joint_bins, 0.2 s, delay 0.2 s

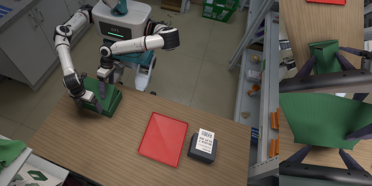R joints 105 -4 -114 44 -56 84 44, 563 13 74, -5 7 -100, 2 100 7, 120. L joints 127 24 -114 113 -82 69 -6, 455 71 117, 34 0 -94, 94 -1 34, 85. Torso joints 271. Base. Camera 933 464 1004, -50 -20 -84, -36 93 -1

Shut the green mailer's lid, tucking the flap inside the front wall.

128 128 128 128 128 128 128 240 128 128 128 128 128 128 128 161 128 128 128 128
